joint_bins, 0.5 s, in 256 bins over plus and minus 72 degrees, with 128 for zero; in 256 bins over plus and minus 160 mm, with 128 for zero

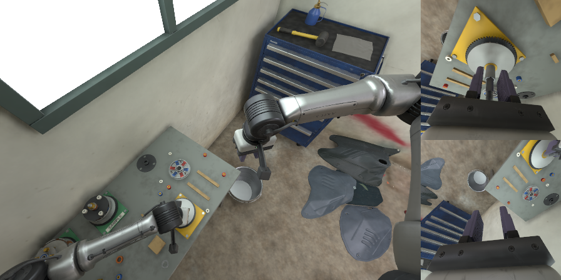R joints 99 56 -106 129 -92 80 -98, 399 -231 347, 0 0 -100, 16 99 1, 35. L joints 51 26 -96 108 38 -74 59, 378 37 83, 18 -10 -98, 51 86 0, 29. Torso joints 490. Base. Head -24 59. Camera 222 -28 824, 47 -21 -85, -41 -91 0

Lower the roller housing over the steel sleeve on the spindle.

128 128 128 128 128 128 128 95 141 125 139 130 149 113 134 104 128 128 128 128 128 128
